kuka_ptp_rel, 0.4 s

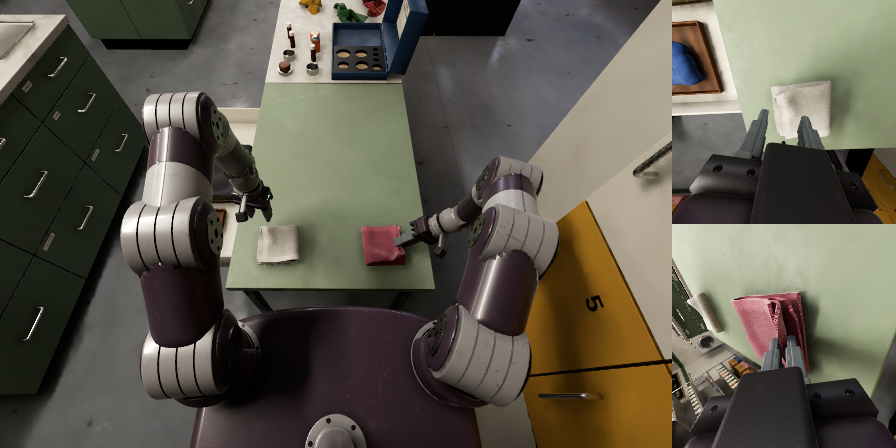R joints 24 72 24 69 53 50 -73, 433 -205 160, -1 67 -74, 3 -74 -67, 11. L joints 5 50 17 90 1 22 -20, 480 225 254, 1 0 -100, -24 -97 0, 44. Torso joints 832. Base. Head 0 60. Camera 10 -1 1017, 50 0 -87, 0 -100 0

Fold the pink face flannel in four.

R: PTP_REL {A1 -0.46, A2 -0.23, A3 0.19, A4 0.23, A5 0.38, A6 -0.04, A7 -0.04}
R: GRIP(23.6)
L: PTP_REL {A1 0.04, A2 0.01, A3 0.00, A4 0.00, A5 0.04, A6 -0.01, A7 -0.08}
